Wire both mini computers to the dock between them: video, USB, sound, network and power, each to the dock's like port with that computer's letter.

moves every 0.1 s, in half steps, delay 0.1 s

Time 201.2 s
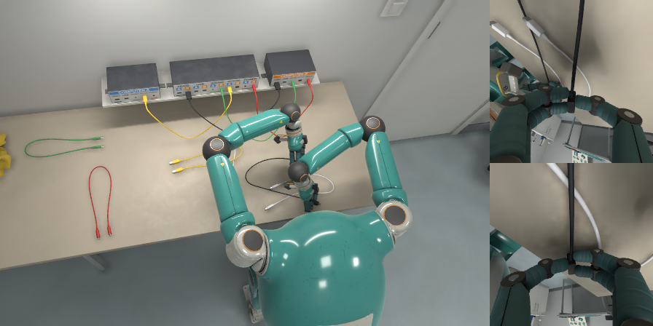C562 R604832382544589488525501597005t500489630i512510631m488511630e641761425 L590811414532585459539528588005t500512630i512490631m488490631e508763398

R500490500e502516500 L489488502
R496472501e494480499 L475474501
R492452500e492454498 L463460502
R483432505e492446498 L452452504
R474418507e485442495 L448448505
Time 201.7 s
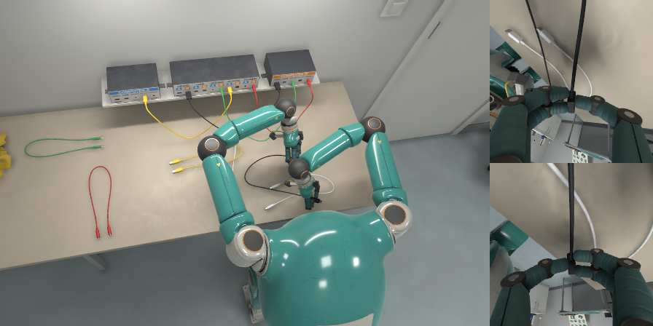C562 R602822382544589489525500597005t500489630i512510631m488511630e641759425 L582803415532585459539528588005t500512630i512490631m488490631e502758395

R463406511 L441446506
R452402512 L438444505
R445398519500500500500 L429444506
R441396526 L423444506e461466473
R450404534503502505500 L425446507498498500500
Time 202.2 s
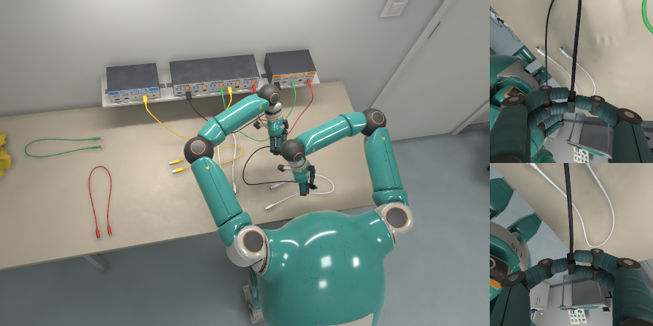C562 R589795387544589488525500597005t500489630i512510631m488511630e633744422 L564787416532585459538528588005t500512630i512490631m488490631e492751389

R466416544506508509500 L433452506496494497500
R493432560514514519500e540456492 L454462507495484495500
R521450576524518530500e584464497 L482476508489470492500
R541466586533510536500e611480499 L506486509486458489500
R550474594539498539500e622492493 L516492510484452487500
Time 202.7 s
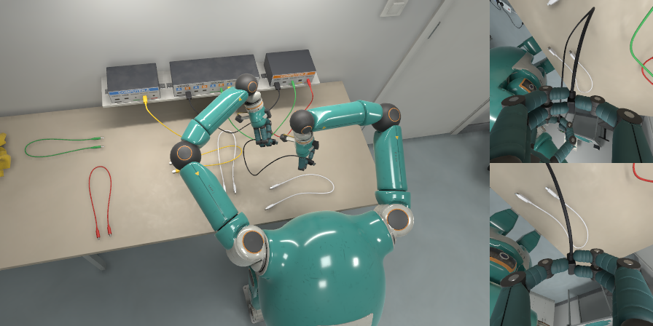C562 R587779403526596498536493593005t500489630i512510631m488511630e641734420 L554778418544581461524531592005t500512630i512490631m488490631e485748384

R552478593541484539500 L521494508485450485500
R551482588543474538500 L525496509483450482500
R547484579544470536500 L527492510482450480500
R544488573542470535500 L526492512482452478500
R545492569541468537500 L526492512483454476500
